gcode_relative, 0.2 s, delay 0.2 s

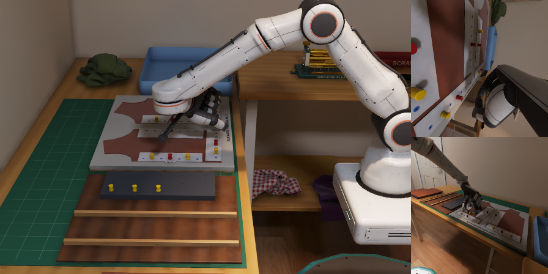R 507 -189 72, -78 -26 -57, 32 -95 0, 0, tips 25 52 155, 26 78 156, 9 63 90, -14 61 80, -31 60 72. Base. Camera 562 1293 785, 0 -89 -46, -100 0 1

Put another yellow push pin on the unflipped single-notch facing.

G91 G1 X3.6 Y-4.6 Z-1.9 A0.1 B0.5 C0.7 S0.0
